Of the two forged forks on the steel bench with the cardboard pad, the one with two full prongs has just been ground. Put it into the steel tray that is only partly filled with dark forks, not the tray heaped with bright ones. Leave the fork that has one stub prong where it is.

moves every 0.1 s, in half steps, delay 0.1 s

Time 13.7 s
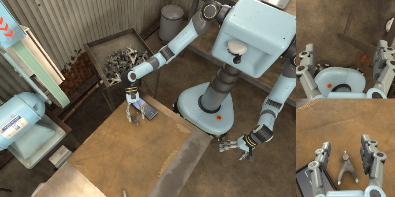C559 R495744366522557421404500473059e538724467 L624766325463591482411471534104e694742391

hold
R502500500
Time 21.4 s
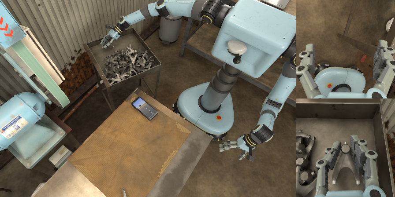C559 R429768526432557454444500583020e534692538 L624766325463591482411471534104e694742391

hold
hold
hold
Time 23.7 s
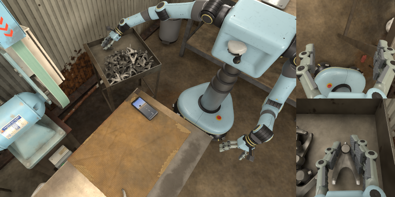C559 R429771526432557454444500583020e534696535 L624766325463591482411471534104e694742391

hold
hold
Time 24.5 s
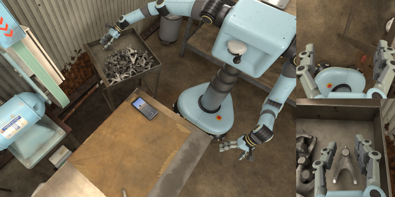C559 R429761526435556449439500579037e532686540 L624766325463591482411471534104e694742391

R503396494491470509511
R503402494489470508500
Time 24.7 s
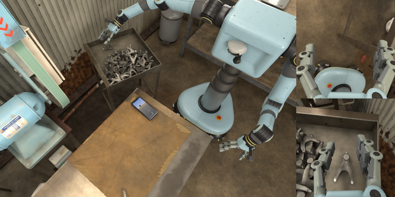C559 R429750525439553441431500572048e530679540 L624766325463591482411471534104e694742391

R503416496491474509500
R503438496493480507500
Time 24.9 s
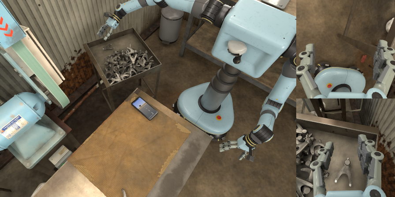C559 R429741525443549434424500565048e528676539 L624766325463591482411471534104e694742391

R502458498493486505500
R502478500
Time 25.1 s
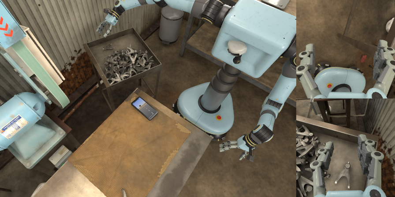C559 R429737524446547430421500561048e527676538 L624766325463591482411471534104e694742391

R502492500
hold
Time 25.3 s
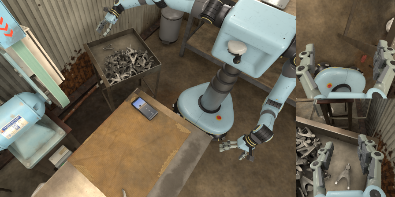C559 R429736524446546429420501561048e527676538 L624766325463591482411471534104e694742391

R502498500
hold
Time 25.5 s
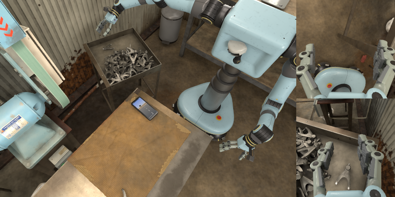C559 R430736524446546429420501561048e527676538 L624766325463591482411471534104e694742391

hold
hold
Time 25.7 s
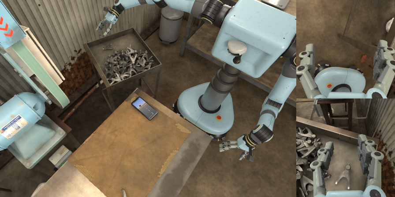C559 R430736524446546429420500561048e527676538 L624766325463591482411471534104e694742391

hold
hold
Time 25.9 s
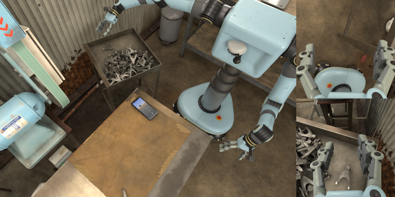C559 R430736524446546429420501561048e527676538 L624766325463591482411471534104e694742391

hold
hold
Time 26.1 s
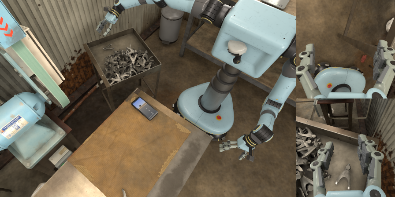C559 R430736524446546429420501561048e527676538 L624766325463591482411471534104e694742391

hold
hold
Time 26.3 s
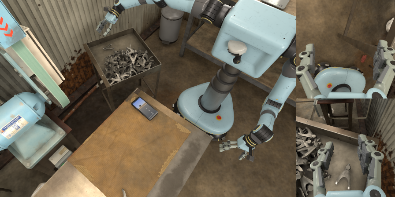C559 R430736524446546429420501561048e527676538 L624766325463591482411471534104e694742391

done
